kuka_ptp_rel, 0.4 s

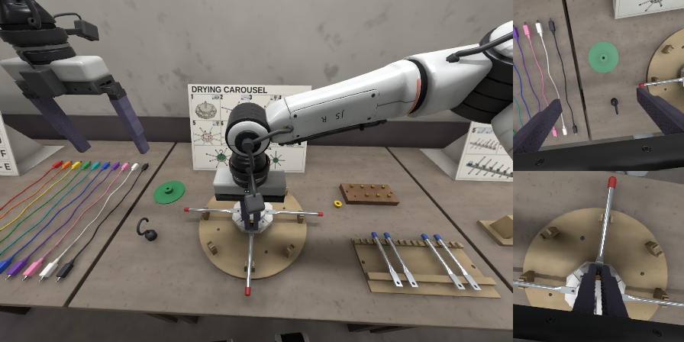R joints 110 15 -107 106 -73 74 93, 372 -11 844, -1 0 -100, 12 99 0, 9. L joints 123 46 -105 83 -69 102 -150, 491 289 1008, 0 0 -100, -11 -99 0, 128. Torso joints 253. Base. Camera 152 -6 1228, 73 -6 -68, -8 -100 0

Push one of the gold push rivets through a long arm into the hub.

R: PTP_REL {A1 -0.17, A2 -0.12, A3 -0.14, A4 -0.01, A5 -0.21, A6 -0.18, A7 0.12}
R: GRIP(0.4)
